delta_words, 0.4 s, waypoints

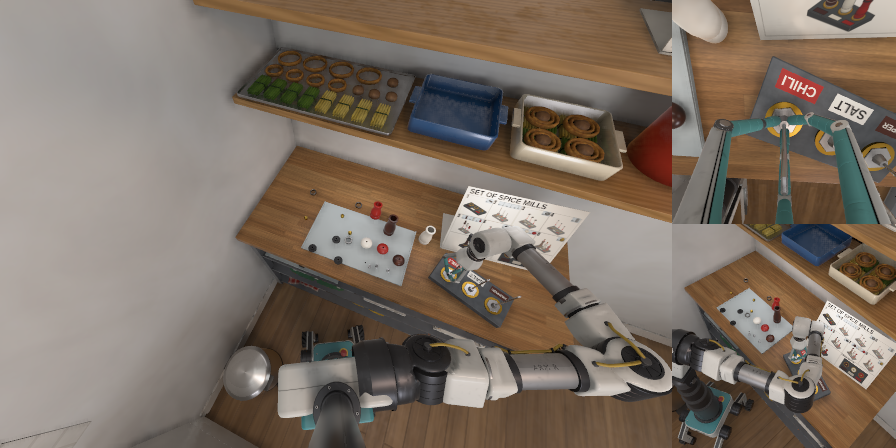R 457 958 302, 0 100 -1, 67 -1 -74, 11, tips 0 -12 199, 11 6 199, -9 6 198. Base. Camera 1010, -1 87 49, 100 1 0

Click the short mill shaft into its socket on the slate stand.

R left 1 up 5 tipaway 0 close 11t500507498i490495496m510494497 B500500500
